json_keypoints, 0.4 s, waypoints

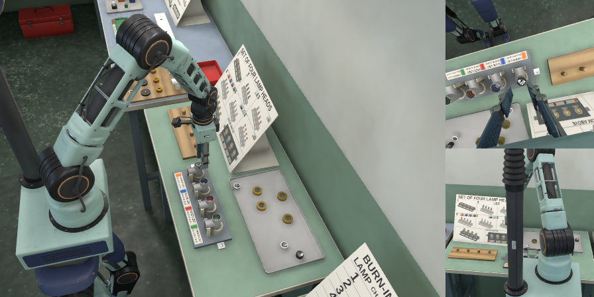R 411 225 119, -1 0 -100, -5 100 0, 40. Base. Camera 203 -697 1182, 20 65 -73, 97 -25 4
{"arm": {"points": [411.8, 225.2, 238.7, 412.5, 195.0, 118.8, 409.7, 254.6, 118.6]}, "base": [0.0, 0.0, 0.000]}

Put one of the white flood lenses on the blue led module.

{"arm": {"points": [518.0, 163.3, 196.9, 518.5, 133.1, 77.0, 515.7, 192.6, 76.8]}}
